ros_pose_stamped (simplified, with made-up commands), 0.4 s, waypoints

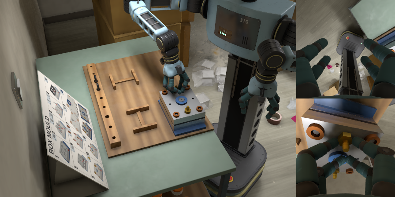R 391 -71 111, 3 30 -95, -96 26 6, 21, tips 17 -19 130, 19 18 130, -19 7 127, -19 -7 127. L 420 278 247, -1 0 -100, 39 -92 0, 61, tips 19 39 131, 19 -39 131, -19 -38 131, -19 38 131. Base. Camera 1219 568 1037, -52 -51 -68, -68 73 -4
right_pose: {position: {x: 0.3913, y: -0.0707, z: 0.1106}, orientation: {x: -0.598, y: 0.787, z: 0.112, w: 0.101}}
right_gripper: {position: 0.0209}
right_thumb: {thumb_x: 0.0172, thumb_y: -0.0189, thumb_z: 0.1299}
right_index: {index_x: 0.0186, index_y: 0.0182, index_z: 0.1302}
right_middle: {middle_x: -0.0186, middle_y: 0.0068, middle_z: 0.1268}
right_ring: {ring_x: -0.0186, ring_y: -0.0068, ring_z: 0.1268}
left_pose: {position: {x: 0.4202, y: 0.2784, z: 0.2468}, orientation: {x: 0.980, y: 0.197, z: -0.004, w: 0.001}}
left_gripper: {position: 0.0609}
left_thumb: {thumb_x: 0.0187, thumb_y: 0.0385, thumb_z: 0.1311}
left_index: {index_x: 0.0186, index_y: -0.0385, index_z: 0.1308}
left_middle: {middle_x: -0.0186, middle_y: -0.0377, middle_z: 0.1313}
left_ring: {ring_x: -0.0186, ring_y: 0.0379, ring_z: 0.1313}
base: {forward: 0.0000, left: 0.0000, turn_left: 0.000}

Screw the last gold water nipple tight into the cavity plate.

right_pose: {position: {x: 0.3902, y: -0.0702, z: 0.1292}, orientation: {x: -0.641, y: 0.752, z: 0.118, w: 0.094}}
right_gripper: {position: 0.0276}
right_thumb: {thumb_x: 0.0172, thumb_y: -0.0218, thumb_z: 0.1299}
right_index: {index_x: 0.0186, index_y: 0.0208, index_z: 0.1301}
right_middle: {middle_x: -0.0186, middle_y: 0.0138, middle_z: 0.1277}
right_ring: {ring_x: -0.0186, ring_y: -0.0138, ring_z: 0.1277}
left_pose: {position: {x: 0.4205, y: 0.2788, z: 0.2465}, orientation: {x: 0.980, y: 0.197, z: -0.004, w: 0.000}}
left_gripper: {position: 0.0613}
left_ring: {ring_x: -0.0186, ring_y: 0.0380, ring_z: 0.1313}
base: {forward: 0.0001, left: 0.0000, turn_left: 0.000}
